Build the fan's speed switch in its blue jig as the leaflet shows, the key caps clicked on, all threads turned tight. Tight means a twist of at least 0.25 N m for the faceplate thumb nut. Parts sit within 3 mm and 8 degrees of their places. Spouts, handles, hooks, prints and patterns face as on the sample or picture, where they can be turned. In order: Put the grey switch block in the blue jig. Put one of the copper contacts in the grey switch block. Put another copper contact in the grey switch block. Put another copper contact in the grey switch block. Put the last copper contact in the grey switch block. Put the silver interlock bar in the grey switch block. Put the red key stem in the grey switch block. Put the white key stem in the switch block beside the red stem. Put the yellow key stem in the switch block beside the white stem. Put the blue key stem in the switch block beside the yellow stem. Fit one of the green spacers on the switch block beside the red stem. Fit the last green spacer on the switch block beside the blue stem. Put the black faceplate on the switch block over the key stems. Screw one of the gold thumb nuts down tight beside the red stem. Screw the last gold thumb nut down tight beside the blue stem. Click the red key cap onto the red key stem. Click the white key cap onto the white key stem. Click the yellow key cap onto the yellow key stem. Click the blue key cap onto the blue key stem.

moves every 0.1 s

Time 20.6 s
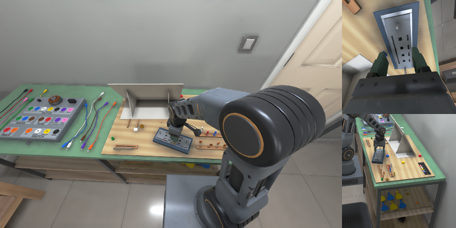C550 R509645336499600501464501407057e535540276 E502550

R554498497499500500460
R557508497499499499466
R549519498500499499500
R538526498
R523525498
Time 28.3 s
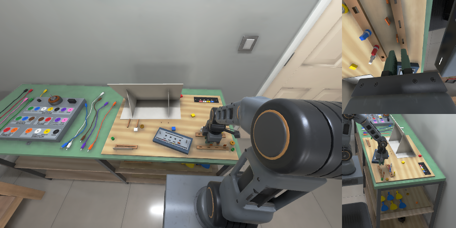C550 R550651329499600500493500400014e543539271 E502550

R513520500
R504512500
hold
hold
hold
R499505500500502500500
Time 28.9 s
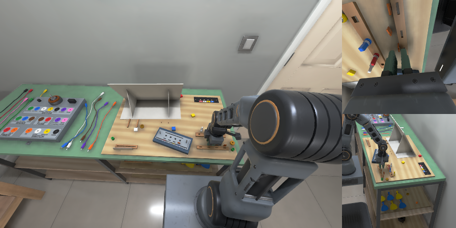C550 R552655329500600500495500400014e544540276 E502550

R499510500500504500500
R500512500500504500500
R500510500500503500500
R500507499
R500504500
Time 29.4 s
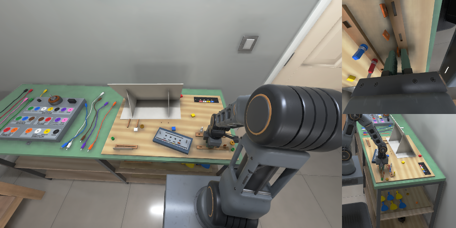C550 R551660329500600500489500401014e545541281 E502550

hold
hold
R500500500500500500487
hold
hold
hold
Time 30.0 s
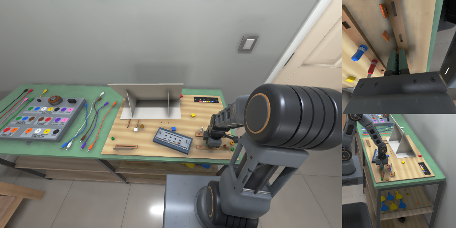C550 R551661329500600500489500401003e545541281 E502550

hold
hold
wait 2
R499493500
R497486500
R487481501501501500500
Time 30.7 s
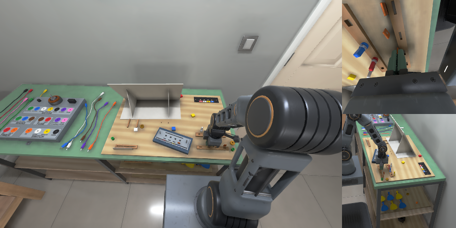C550 R551658329500600500489500401002e544540279 E502550

R474479502500503500500
R458477502500506500500
R447476503500508500500
R441475503500509500500
R440476503500510500500
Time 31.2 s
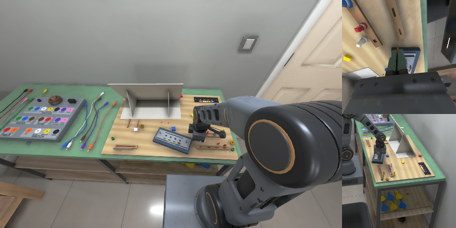C550 R529646330500600501479501402002e540538269 E502550

R440481502500510500500
R443489502500509501500
R454505502500507501500
R468520502500506501500
R483525501499504501500
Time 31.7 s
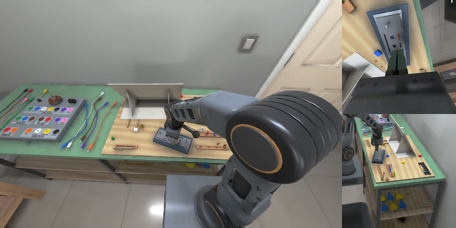C550 R503644331500600501465501406002e534540274 E502550

R493521501
R499512500
hold
hold
hold
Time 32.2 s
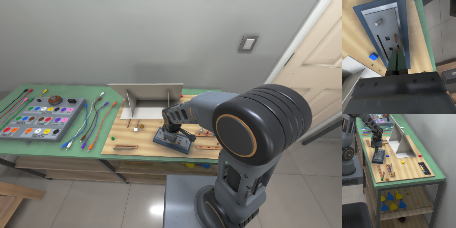C550 R501650331499600500463500407002e531541278 E502550

R500503500
R500506500
R500507500
R500507500
R500504500501501500500
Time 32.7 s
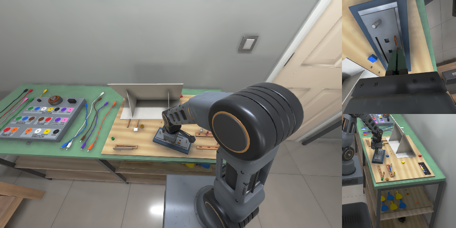C550 R501652331499600500463500407002e530542280 E502550

hold
R500501500500500500500
hold
hold
R500504500
R500507500
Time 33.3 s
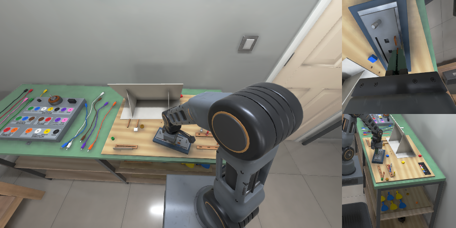C550 R501653331500600501463500407002e530542280 E502550

R500509500
R500509500
R500510500
R500511500
hold
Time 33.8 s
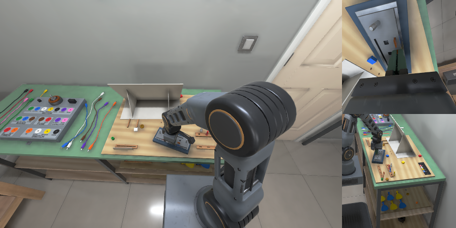C550 R501654332500600501463501407002e529542282 E502550

hold
R500506500
R500501500500500500512
R500500500
hold
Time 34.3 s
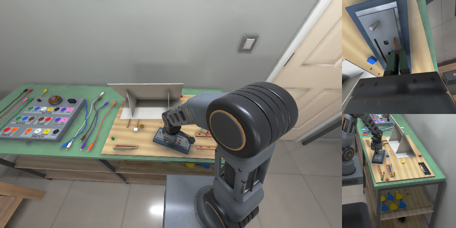C550 R501654331500600501463501407011e529542281 E502550

hold
hold
hold
R501492500
R504484500500499500500
R515477500500495500500
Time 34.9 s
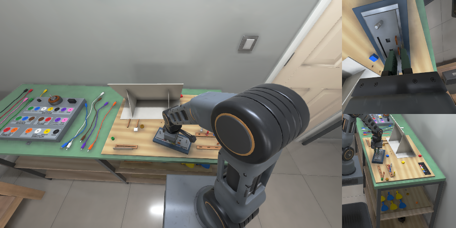C550 R502650331500600501464501407014e531541279 E502550

R529477500500491500500
R546486499499486500500
R558496499499482500500
R563504499500480500500
R565507499500479500500
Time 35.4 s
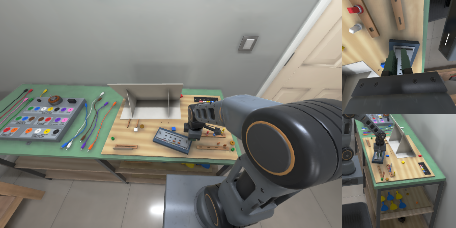C550 R529646331499600501492501400014e539539270 E502550

R564508498500479499500
R564509499500479499500
R559512499500481499500
R551515499500484500500
R534517499500490499500
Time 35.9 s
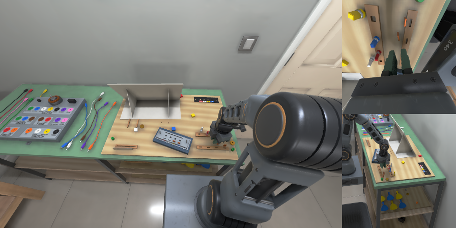C550 R559652330499600500525501403014e545539274 E502550

R518516500500495499500
R507510500
hold
hold
hold
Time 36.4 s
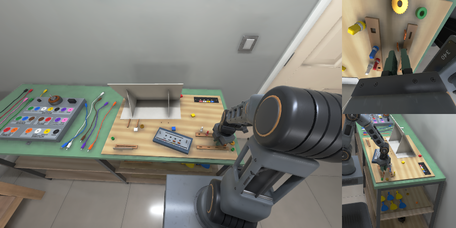C550 R562655330500600500528500404014e547540278 E502550

R500506501
R500511501500501500500
R500512501
R500510500
R500507500
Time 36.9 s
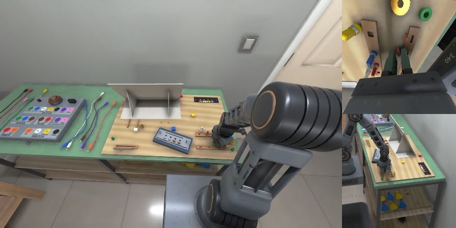C550 R562660330500600500527500404014e548542282 E502550

R500504500
hold
hold
R500500500500500500487
hold
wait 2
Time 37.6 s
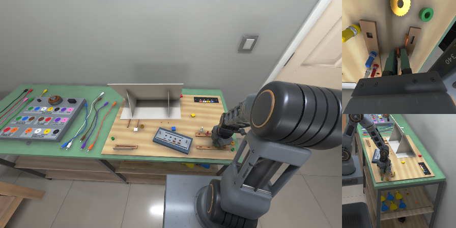C550 R562661330500600500527500404007e549542283 E502550

hold
hold
hold
hold
R500493500
R499485500
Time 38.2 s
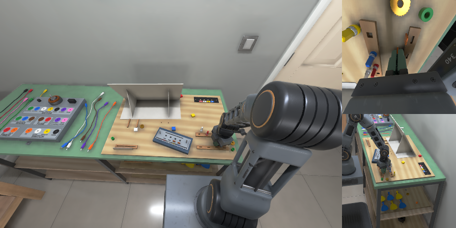C550 R562660330500600500527500404002e548542282 E502550

R491476500500503500500
R480471501500507500500
R463474502500511500500
R449483503500515500500
R442491504500517500500
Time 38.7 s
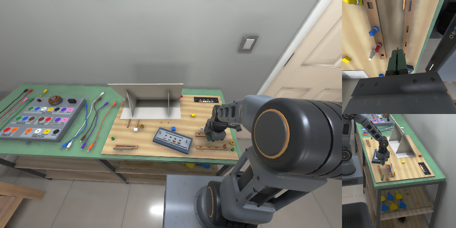C550 R548647331500600501512501401002e543539271 E502550

R439495503500517500500
R439497503500517500500
R439498504500518500500
R439498504500518501500
R440499503500517501500
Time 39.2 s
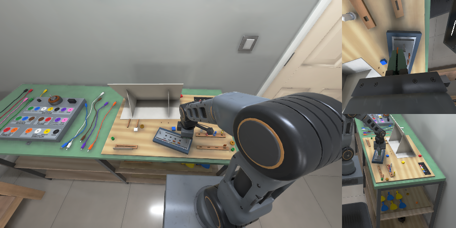C550 R516645333501600501480501402002e537539273 E502550

R445502503500515501500
R453507503500512501500
R469511502500507501500
R483513501500503501500
R493509501
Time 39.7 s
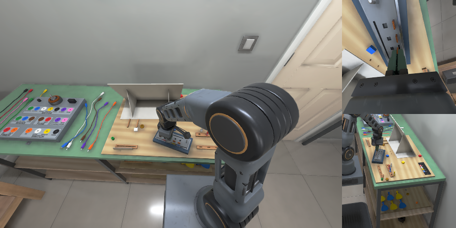C550 R495649334500600500463500407002e528542281 E502550

hold
R500500500500500500500
hold
hold
R500503500
R500506500
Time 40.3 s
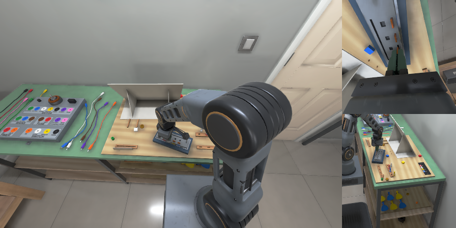C550 R495650334500600500463500407002e528542282 E502550

R500507500
R500507500
hold
hold
hold
R500503500
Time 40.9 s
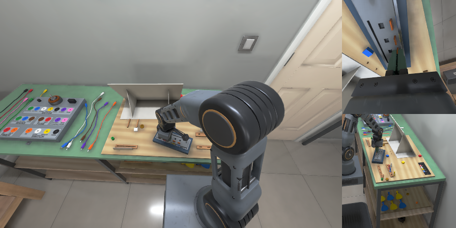C550 R495653334500600500463500407002e527543283 E502550

R500506500
R500509500
R500509500
R500510500
R500511500
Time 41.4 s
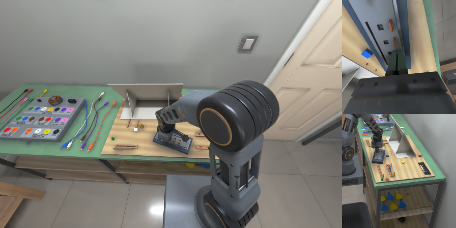C550 R494654334500600501463501407002e526544285 E502550

hold
hold
R500506500
R500501500500500500512
hold
R500500500
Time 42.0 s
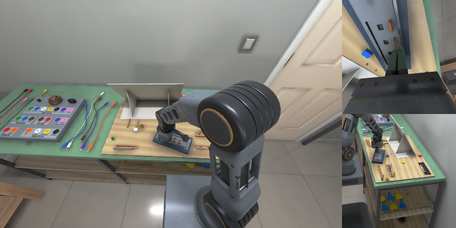C550 R495654334500600501463501407002e526544284 E502550

hold
hold
hold
hold
hold
R501492500
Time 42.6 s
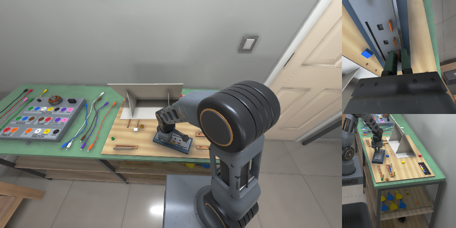C550 R495654334500600501463501407014e526544284 E502550

R504484500
R515477499500499501500
R530476498500497500500
R547484497500494500500
R558495496500492500500
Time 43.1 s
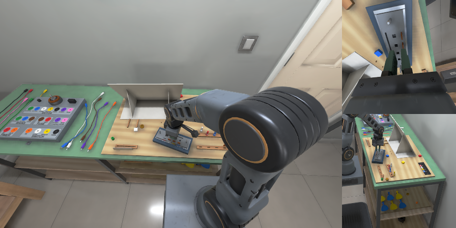C550 R506644333499600501467501406014e534540275 E502550

R564503495499491500500
R565506494499491500500
R566507495500491499500
R566507495500491499500
R565507495500491499500
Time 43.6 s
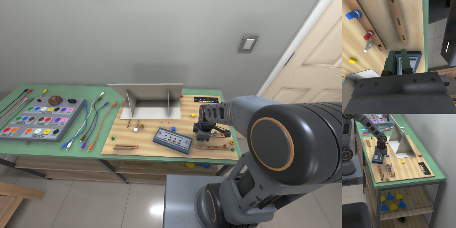C550 R540647330499600500483500402014e542538269 E502550

R564508495500492499500
R560510496500493499500
R552514497500494499500
R535516498500495499500
R518515498
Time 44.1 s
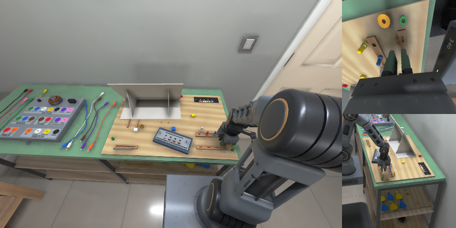C550 R568653328499600500494500400014e548540275 E502550

R507510499
R503504500
hold
hold
R500505500
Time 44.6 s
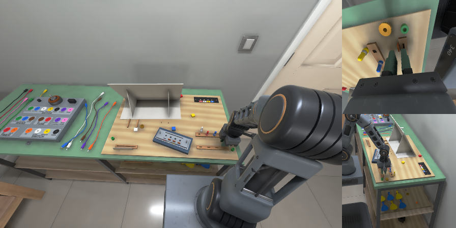C550 R570655328500600501495501400014e549540278 E502550

R500510500
R500512500
R500510500
R500507500
R500504500
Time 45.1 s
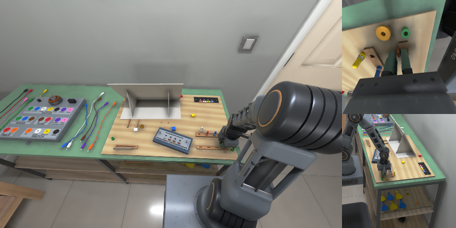C550 R570660328500600500495500400014e551542282 E502550

hold
R500501500
R500500500500500500487
R500500500
hold
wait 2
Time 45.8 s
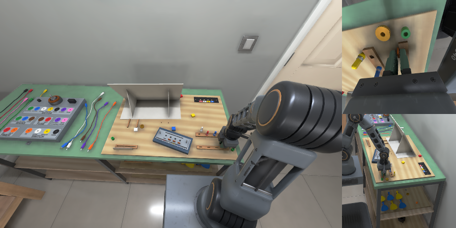C550 R570661328500600500495500400005e551542282 E502550

hold
hold
hold
R500493500
R498484500
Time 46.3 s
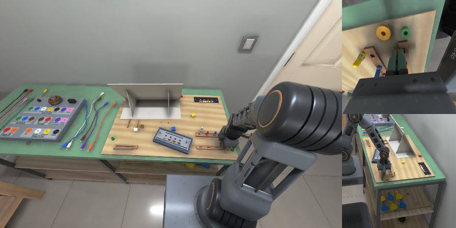C550 R570659328500600500495500400002e551542281 E502550

R490475501500502500500
R479471502500503500500
R462476504500505500500
R448484505500506500500
R441491506500507500500
